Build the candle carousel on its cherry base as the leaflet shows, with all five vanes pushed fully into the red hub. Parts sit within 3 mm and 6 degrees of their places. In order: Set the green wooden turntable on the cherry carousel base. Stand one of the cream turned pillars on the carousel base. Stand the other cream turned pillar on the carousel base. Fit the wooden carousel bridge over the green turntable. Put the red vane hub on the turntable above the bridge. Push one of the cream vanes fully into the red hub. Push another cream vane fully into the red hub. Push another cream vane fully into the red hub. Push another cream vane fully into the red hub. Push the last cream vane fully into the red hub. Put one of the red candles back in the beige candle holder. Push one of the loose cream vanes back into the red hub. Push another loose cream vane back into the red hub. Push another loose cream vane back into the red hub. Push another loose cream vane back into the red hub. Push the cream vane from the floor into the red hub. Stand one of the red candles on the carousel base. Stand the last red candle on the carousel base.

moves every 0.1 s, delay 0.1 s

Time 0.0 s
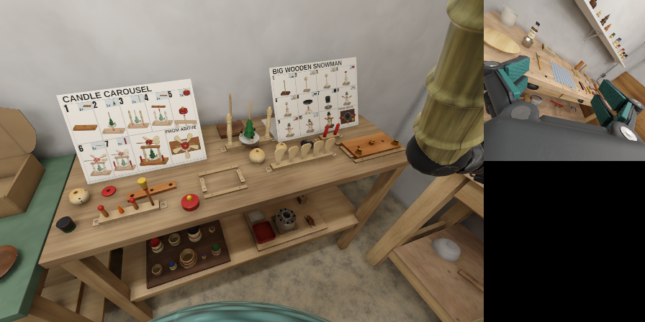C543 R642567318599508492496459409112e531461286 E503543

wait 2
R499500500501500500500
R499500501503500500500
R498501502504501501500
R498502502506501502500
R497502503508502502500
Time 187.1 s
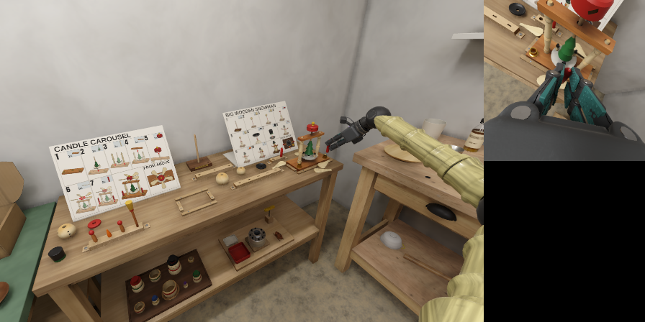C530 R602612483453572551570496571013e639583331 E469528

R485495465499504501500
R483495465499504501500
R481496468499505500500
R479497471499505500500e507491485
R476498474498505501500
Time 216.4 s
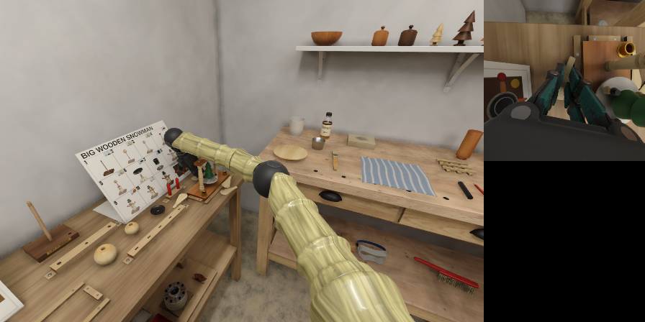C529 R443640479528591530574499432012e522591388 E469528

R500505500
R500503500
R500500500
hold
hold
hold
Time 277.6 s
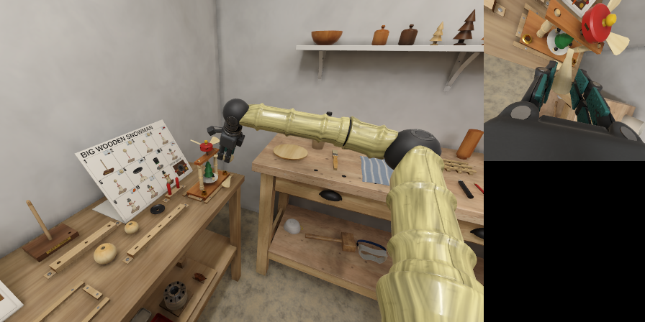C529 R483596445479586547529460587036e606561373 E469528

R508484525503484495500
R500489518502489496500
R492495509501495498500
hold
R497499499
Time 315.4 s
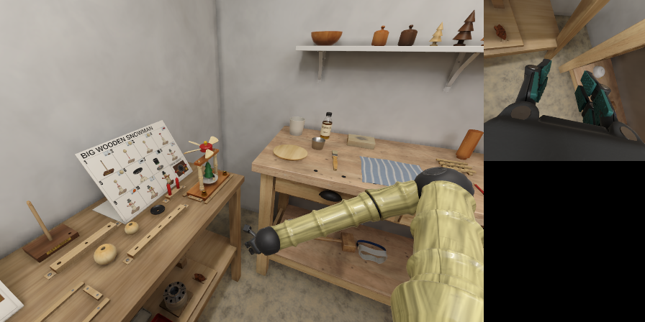C529 R514687407487577563582472551056e626583362 E469528

R502553498503496505500
R501553498503496505500
R500554498503496505500e488527507
R500553498503496505500
R499553498503496506500
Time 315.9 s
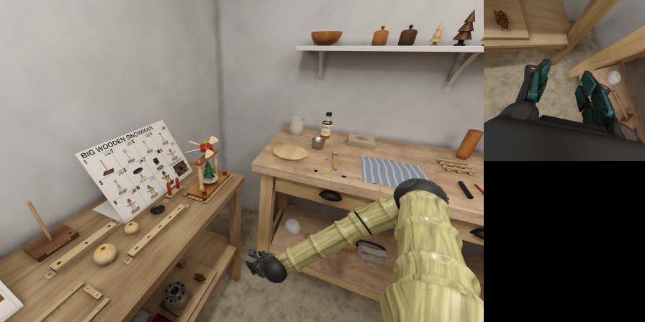C529 R515716406476572565580477555056e619595366 E469528

R497553498503495506500
R496553498503495506500
R495553498503495506500
R494553498504495506500
R493553498504495506500
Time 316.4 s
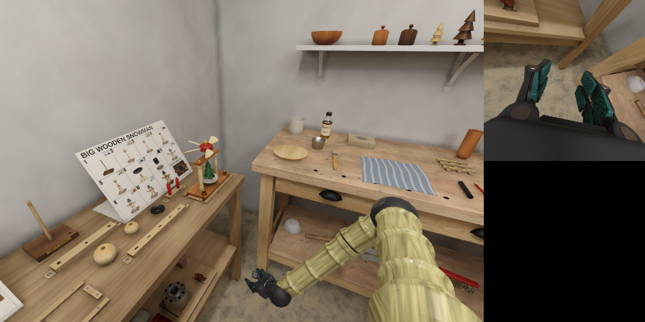C529 R513746405463565566578483560056e609613369 E469528

R493553499504495506500
R493553498503495506500
R493553498503495506500
R493553498504496506500
R493552499504496506500e473548485
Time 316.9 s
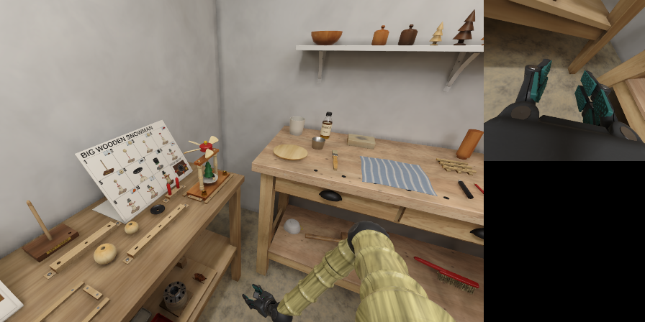C529 R510776404450556566573487567056e596637367 E469528

R493549499503496506500
R495542499503496505500
R494533499503497503500
R496522499501498502500
R497512500
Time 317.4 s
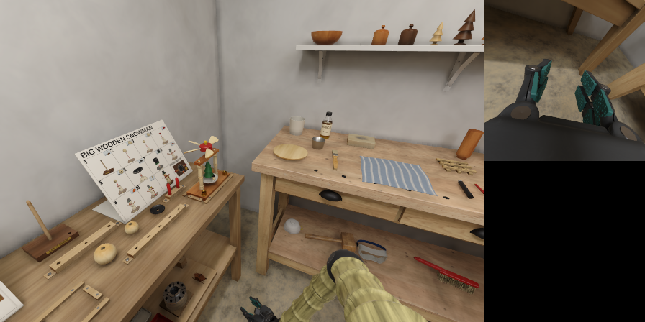C529 R507801403440546565569490572056e581659359 E469528

R499506501501500500500
hold
R500499500500501500500
R500499500
R499500501
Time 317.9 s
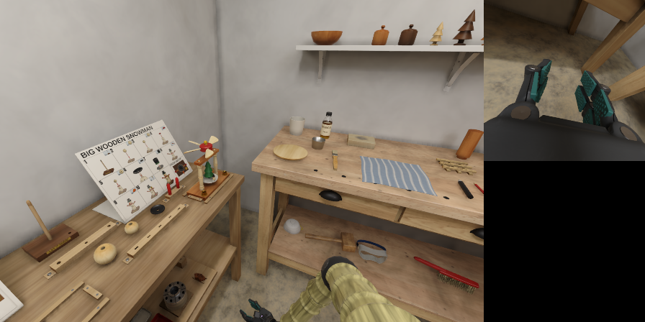C529 R506804403439545565569491572056e578663357 E469528

R494502500501502500500
R489504500502505500500
R479509499502510501500
R470513498503514501500
R465515497504516501500
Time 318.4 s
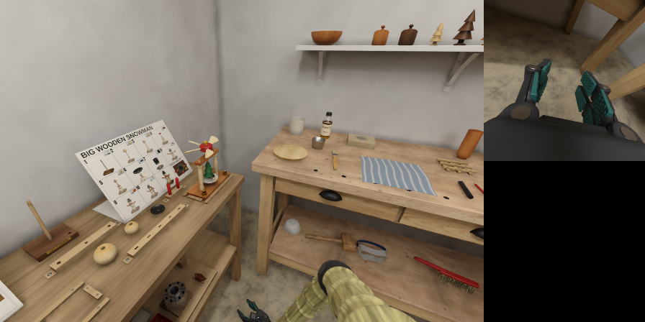C529 R501806403444543570575490566056e574667355 E469528

R463515497505517501500
R462516496505518501500e456536469
R464516496504518501500
R468514496504516501500
R472512497503514501500
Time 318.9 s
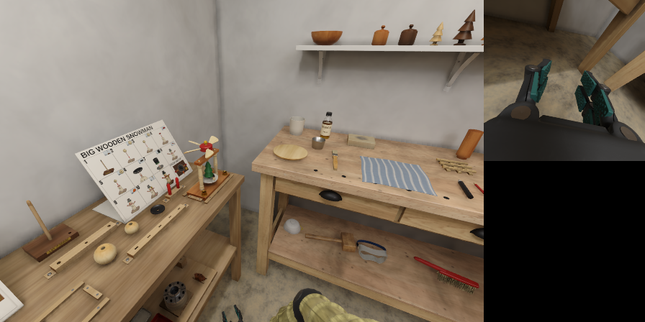C529 R482815402468536587591488539056e552685341 E469528

R480509497502510501500
R488504498502506500500
R495502499
R498500499500501500500
hold
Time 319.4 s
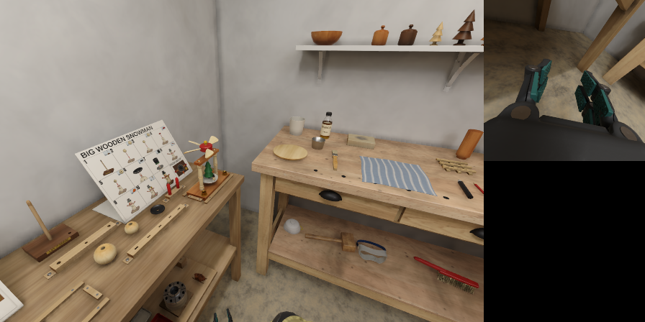C529 R472819401481532593596488524056e535693330 E469528

hold
E498502
E481512
E452531
R500500500 E420550
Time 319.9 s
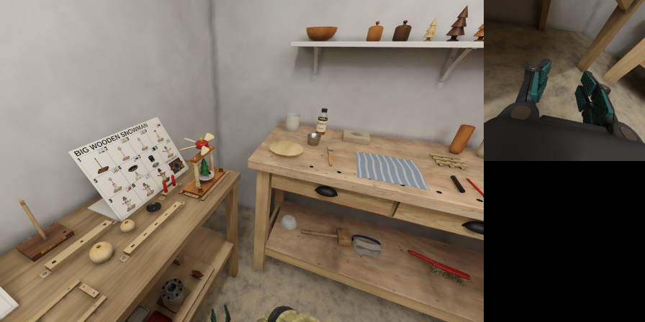C530 R465818399478533592595488527056e531692331 E467530

E401562
R500500500 E402561
E425547
hold
hold
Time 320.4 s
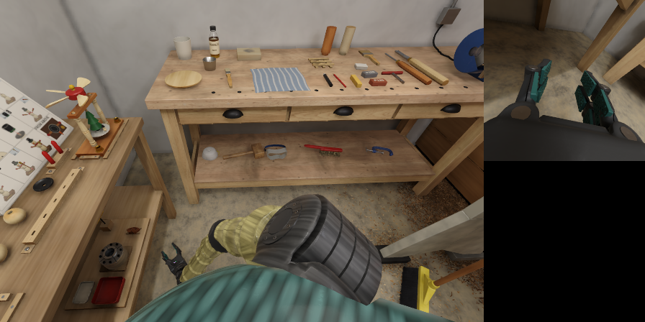C547 R392812368439533572573488567056e481686337 E440547

hold
hold
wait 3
B500500499
B500500493
B500500485
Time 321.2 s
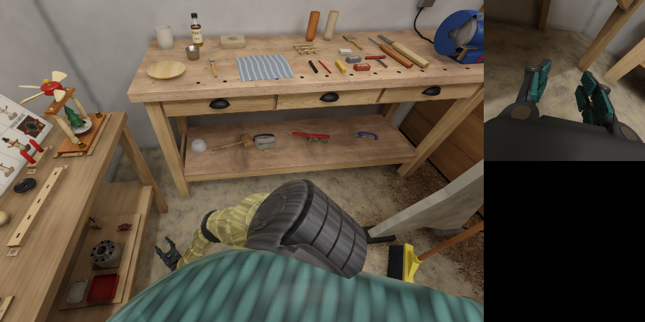C548 R387812364436533570570488570056e477685336 E438548

B500500477
R501500501 B500500469
B500500461
B500500453
B500500447
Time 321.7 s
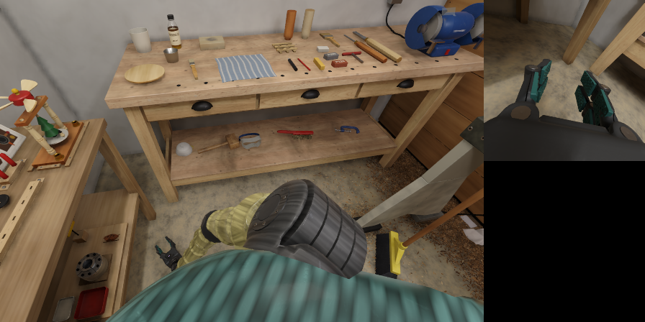C548 R387812364436533570570488570056e477685336 E438548

B500500441
R501499500 B500500436
B500500431
R500500501 B500500426
B500500423
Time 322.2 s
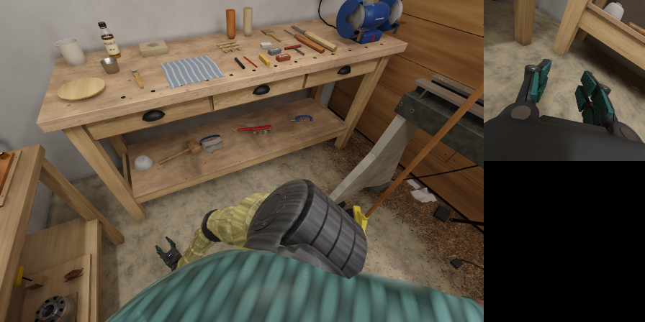C548 R387812364436533570570488570056e477685337 E438548

B500500421
B500500420
B500500418
R501499500 B500500419
B500500420
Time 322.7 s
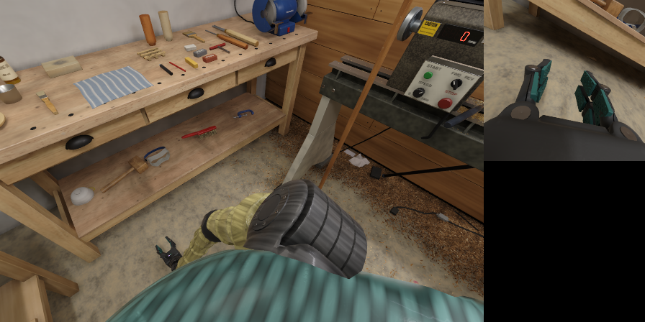C548 R387812365436533570570488570056e477685336 E438548

R500500500 B500500422
B500500425
B500500429
B500500432
B500500437
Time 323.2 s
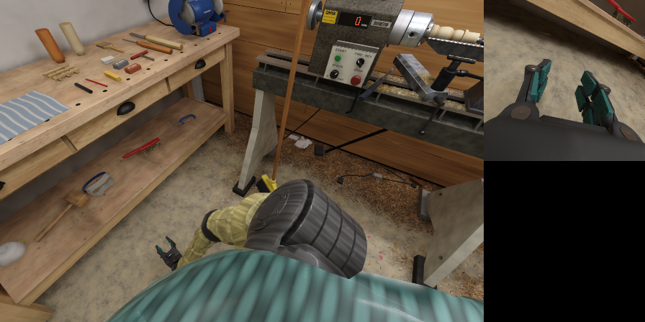C548 R387812365436533570570488570056e477685337 E438548

B500500444
R499500499 B500500450
B500500457
B500500464
B500500472
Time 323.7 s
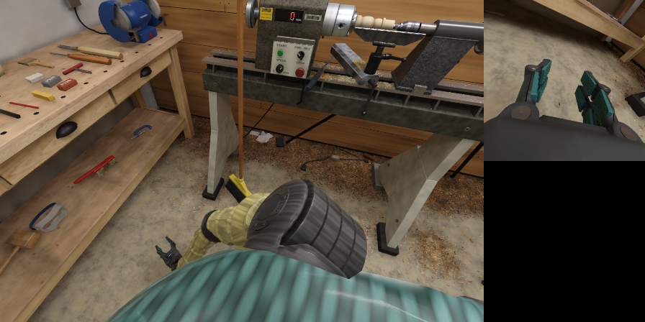C548 R387812364436533570570488570056e477685336 E438548

R499499499 B500500480
B500500488
R499500499
hold
hold
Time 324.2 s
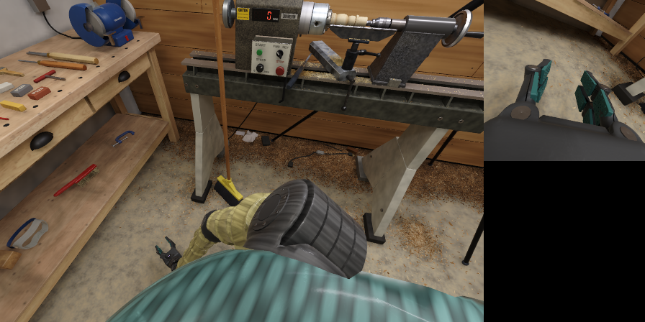C548 R387812364436533570570488570056e477685336 E438548

hold
E503499
E521498
E550495
E584492
E613489
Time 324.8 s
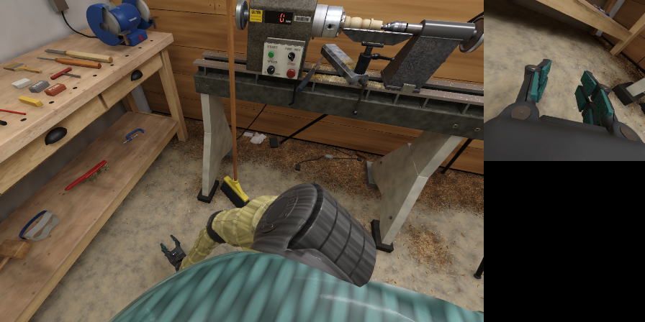C548 R398812373442533575576488564056e486686337 E443548

E632487
E639486
E632486
E612488
E581492
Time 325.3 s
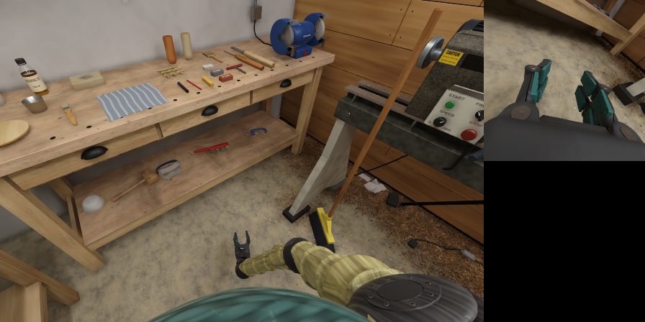C544 R510813404502533595599488502056e556687322 E482544

E546496
hold
hold
hold
hold
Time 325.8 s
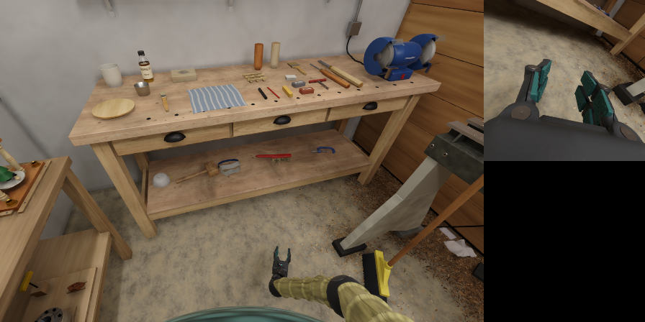C542 R558814394528533590596488474056e580688302 E498542

hold
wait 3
Re505501501
R500499500
R501499500e510502503
Re512502504
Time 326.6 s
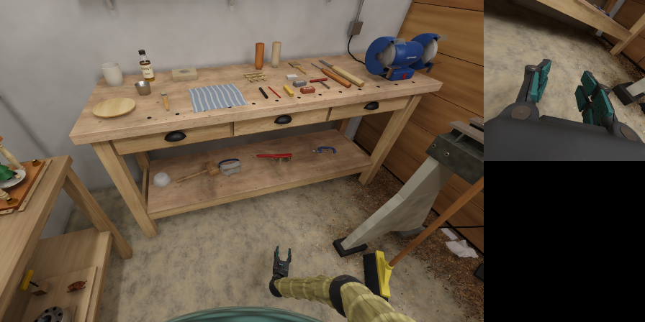C542 R559813394528533590596488474056e581687302 E498542

Re514504504
Re514504504
Re514505504
Re515505504
Re516506504
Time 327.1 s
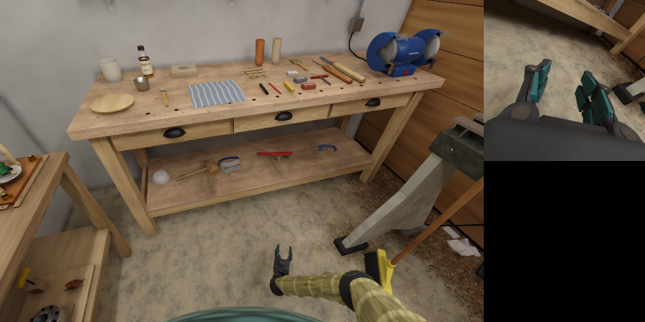C542 R559807394528533590596488474056e589683304 E498542

Re517506504
Re517507504
R500499500e517508504
Re517508504
Re517508504
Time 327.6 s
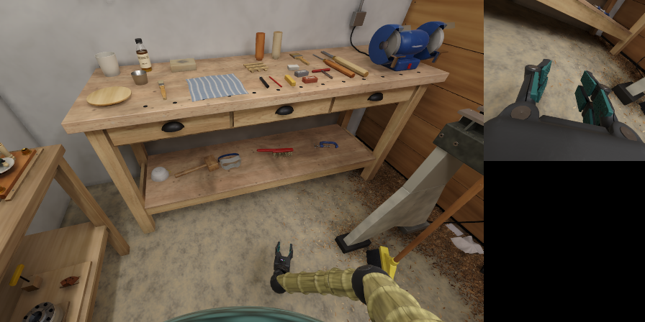C542 R559798394528533590596488474056e598678307 E498542

Re516509504
Re516509504
Re515510504
Re515510503
Re514510503
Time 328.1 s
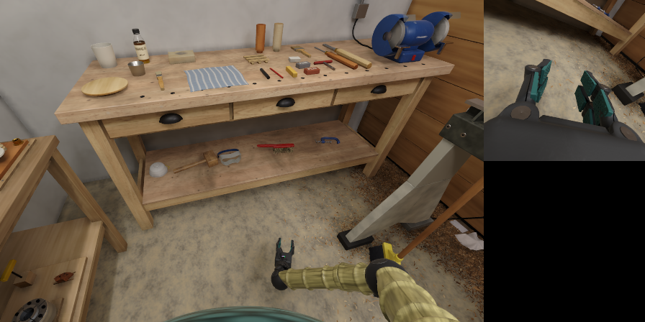C542 R559787394528533590596488474056e607671309 E498542

Re514510503
Re513510503
Re512510502
R500500500e511510502
Re511510502
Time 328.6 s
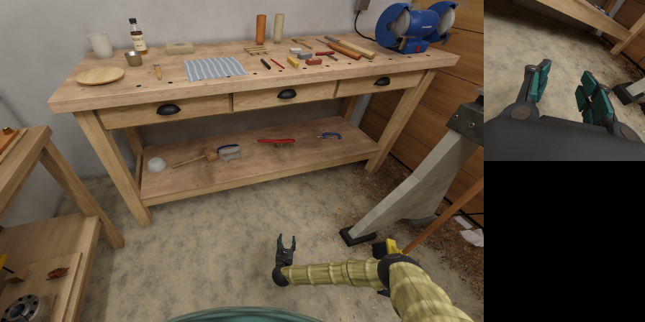C542 R559776394528533590596488474056e615665310 E498542

Re511510502
Re511510502
Re511511501
Re511511501
Re510511502
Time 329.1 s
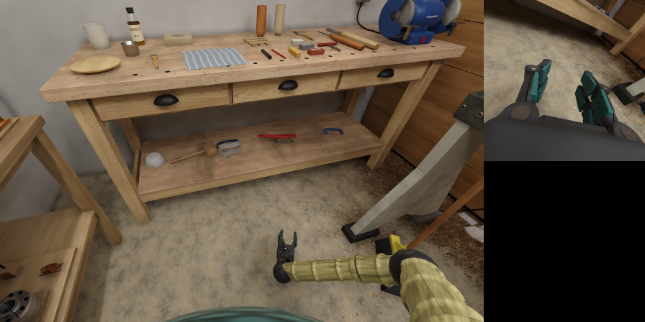C542 R559765394528533590596488474056e622660311 E498542

Re510511502
Re510511501
Re509511501
R500500500e509511501
Re508512501
